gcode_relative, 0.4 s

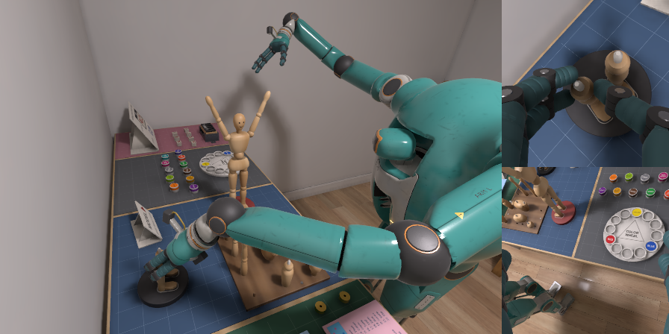R 442 -500 419, 43 61 -67, 61 -74 -28, 126, tips 0 -75 146, 12 74 147, -12 74 147. L 743 210 94, 64 -18 -75, -49 -85 -21, 13, tips 0 15 146, 12 -14 147, -12 -16 147. Base. Camera 580 623 584, -6 -87 -49, -100 5 4

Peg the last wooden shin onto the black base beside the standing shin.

T2 G91 G1 X-0.8 Y0.4 Z2.9 A0.0 B0.0 C0.0 S18.7
T2 M100 (thumb) 0.0 6.3 1.1
T2 M100 (index) 0.0 -5.8 1.0
T2 M100 (middle) 0.0 -4.1 0.2
